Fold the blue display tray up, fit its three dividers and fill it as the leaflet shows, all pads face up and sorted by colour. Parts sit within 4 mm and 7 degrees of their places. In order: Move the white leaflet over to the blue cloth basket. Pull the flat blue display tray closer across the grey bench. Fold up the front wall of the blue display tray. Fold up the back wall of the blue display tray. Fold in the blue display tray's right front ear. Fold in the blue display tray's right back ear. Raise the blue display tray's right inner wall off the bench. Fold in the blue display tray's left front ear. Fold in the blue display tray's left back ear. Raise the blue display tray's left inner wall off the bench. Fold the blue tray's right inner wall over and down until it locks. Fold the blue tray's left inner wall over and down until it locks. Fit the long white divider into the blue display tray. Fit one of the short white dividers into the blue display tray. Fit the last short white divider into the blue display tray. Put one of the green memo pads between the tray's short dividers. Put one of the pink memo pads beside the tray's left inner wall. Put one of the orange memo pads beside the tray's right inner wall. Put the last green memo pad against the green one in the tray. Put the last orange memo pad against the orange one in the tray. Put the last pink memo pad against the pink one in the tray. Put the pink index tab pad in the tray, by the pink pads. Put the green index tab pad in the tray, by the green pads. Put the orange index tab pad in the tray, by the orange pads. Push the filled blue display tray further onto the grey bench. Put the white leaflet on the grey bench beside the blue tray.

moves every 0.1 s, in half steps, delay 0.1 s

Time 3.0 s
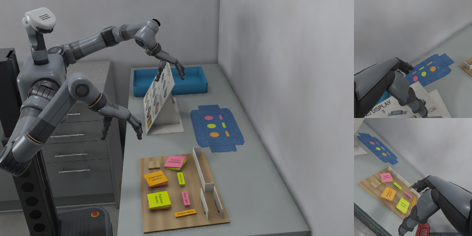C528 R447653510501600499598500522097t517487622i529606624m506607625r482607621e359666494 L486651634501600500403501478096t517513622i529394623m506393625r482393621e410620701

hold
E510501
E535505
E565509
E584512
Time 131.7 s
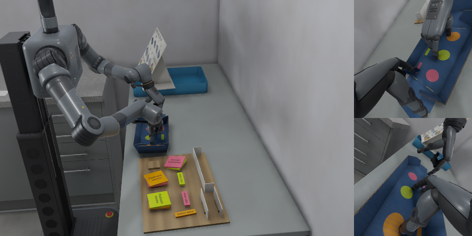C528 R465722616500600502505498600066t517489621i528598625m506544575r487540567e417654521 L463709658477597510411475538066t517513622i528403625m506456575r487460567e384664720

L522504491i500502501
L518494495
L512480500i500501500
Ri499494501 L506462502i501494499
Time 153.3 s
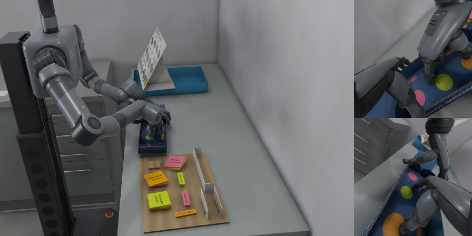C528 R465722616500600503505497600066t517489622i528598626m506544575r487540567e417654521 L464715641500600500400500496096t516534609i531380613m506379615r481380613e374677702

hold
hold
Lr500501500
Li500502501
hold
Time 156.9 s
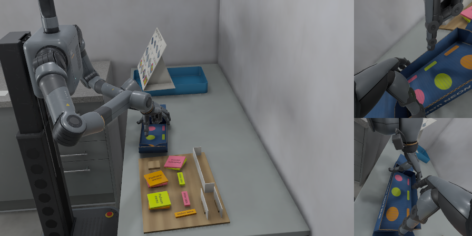C528 R465699599504600505543494590071t517487622i529605624m506544575r487540567e400643502 L465715641500600500400500496096t516531610i531381615m506381617r481381613e375677702

R502488432504552496500
R502490432504552496500
R502490432504552496500e414514495
R502490432504552496500
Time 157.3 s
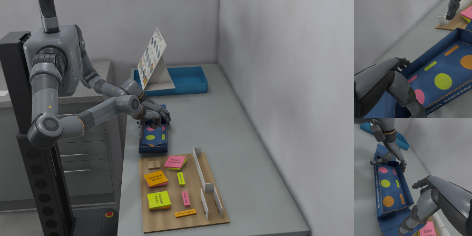C528 R465696585509599506574489567071t517487622i529605624m506544575r487540567e382643498 L465715641500600500400500496096t516531610i531381615m506381617r481381613e375677702

R500492442502544496500
R501496468500524498500
Lt501495503m500502501r500499500
hold
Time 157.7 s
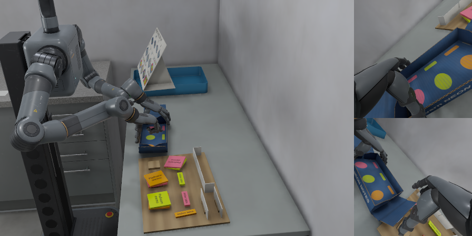C528 R465693575513599506588486546071t517487622i529605624m506544575r487540567e373645499 L465715641500600500400500496096t516531610i531380615m506381617r481381613e375677702

hold
hold
hold
R502504500
R504504500
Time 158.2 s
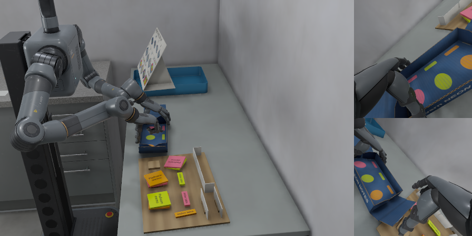C528 R465694575513599505588486546071t517487622i529605624m506544575r487540567e373646499 L465715641500600500400500496096t516531610i531381615m506382617r481380613e375677702

hold
hold
hold
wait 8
R504502486514516502500t500502501i500498501
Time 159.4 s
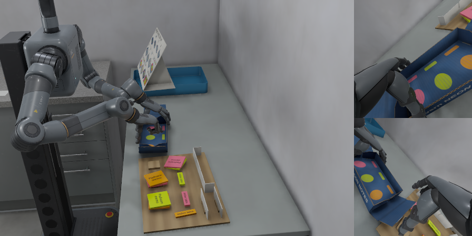C528 R466694575513599505588486546071t517487622i529605624m506544575r487540567e373646499 L465715641500600500400500496096t516531610i531381615m506382617r481380613e375677702

R507504474526532501500t500507501i499493501
R507504468530536503500t500509501i499490501
R507504468530536503500t500512503i499489502m500500499r500500499
R509510468530536503500t500503500i500499500m500500501r500501500 Lt501496503i500501501r500501500
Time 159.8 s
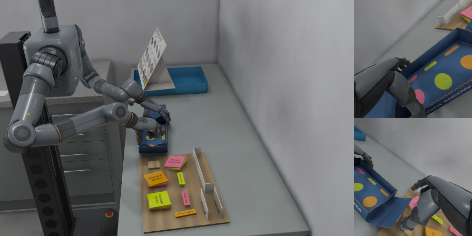C528 R467695569514596523596481519057t517497624i528595625m506544575r487540567e361651504 L465715641500600500400500496096t516531610i531381615m506382618r481380613e375677702

R507516470528534501500t500505501i500497501m500500499r500501500
R505536478524528499500t500515500i499485500m500500498r500500498
R504556486518520499500t500499499i500499499m500501500r500499500
R502568496508512498500t500507500i500494500m500500499r500500499
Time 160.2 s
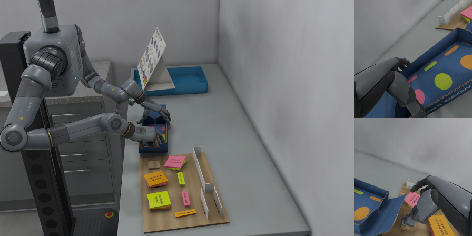C528 R468702564520591537598481495042t517507625i527585626m506544573r487540565e352658513 L465715641500600500400500496096t516531611i531380615m506382618r481381613e375677702

R502568502502504498500t500492499i501509499m500500501r500500501
R500554506r500500501
R500534508500500498500m500500501
R501516518500502496500
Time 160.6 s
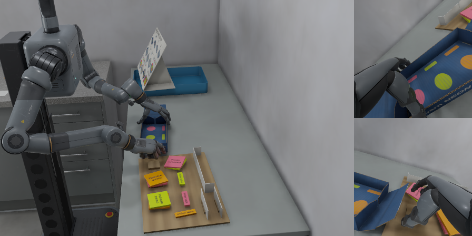C528 R468713565522590538598479493053t517500624i528593625m506544574r487540566e350663520 L465715641500600500400500496096t516531611i531380615m506382618r481381613e375677702

R499504528500506494500 Lt500496502r500499500
R493498538496514486500t500499500
R489494546491518476500
R491488548489512474500 Lr500501500
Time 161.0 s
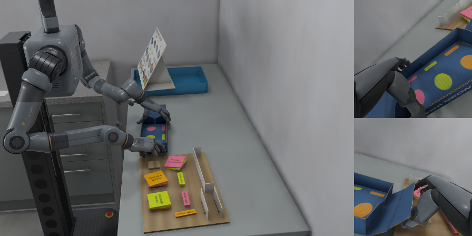C528 R467713573535588533594469485054t517499624i528594625m506544575r487540567e341671539 L465715641500600500400500496096t516532610i531380615m506382618r481380613e375677702

R493484544487502478500
R495486538487496482500
R497488534490494486500 Lr500499500
R499488532488492488500
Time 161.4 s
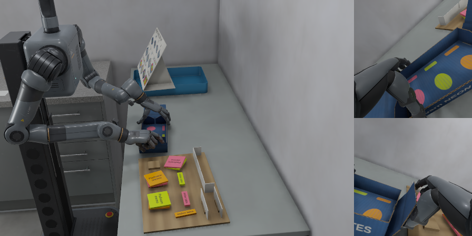C528 R466710581546585525589455490055t517498624i528594625m506544575r487540567e336672555 L465715641500600500400500496096t516532610i531380615m506382618r481381613e375677702

R499490530488492490500
R501494518
R500498506498498498500
hold
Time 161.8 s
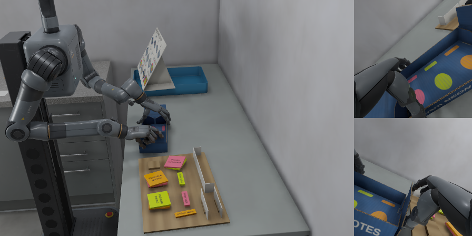C528 R466708585549584522587450496055t516498624i528594625m506544575r487540567e335671558 L465715641500600500400500496096t516532610i531380615m506382618r481380613e375677702

hold
hold
R498500506498482494500t501502500i500498500
R494500510496464488500t500508500i499492500
